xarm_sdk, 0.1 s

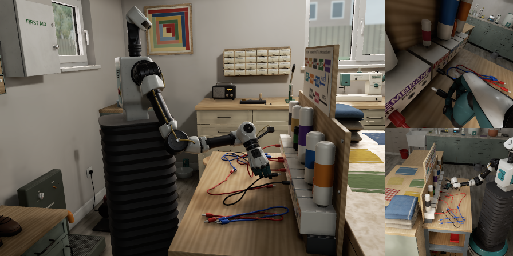R 434 -519 75, 36 -6 -93, -33 -94 -6, 0, tips 18 38 106, 19 52 108, 6 45 63, -10 43 56, -22 42 51. Base. Camera -276 -1624 593, 31 92 -22, 94 -33 -4
arm.set_servo_cartesian([433.6, -519.2, 75.3, -176.2, -20.9, -20.8])
arm.set_gripper_position(0)
arm.move_thumb(18.2, 37.8, 105.5)
arm.move_index(19.2, 52.1, 107.7)
arm.move_middle(6.4, 44.9, 62.8)
arm.move_ring(-10.0, 43.1, 55.7)
arm.move_little(-22.0, 42.1, 50.7)
base.move(0.0, 0.0, 0.0)

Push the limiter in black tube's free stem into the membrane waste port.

arm.set_servo_cartesian([440.3, -520.7, 72.3, -180.0, -21.8, -24.7])
arm.set_gripper_position(3)
arm.move_thumb(21.7, 62.1, 88.0)
arm.move_index(24.7, 28.1, 87.8)
arm.move_middle(6.4, 44.9, 62.9)
arm.move_ring(-9.8, 43.4, 55.3)
arm.move_little(-21.5, 41.8, 51.1)
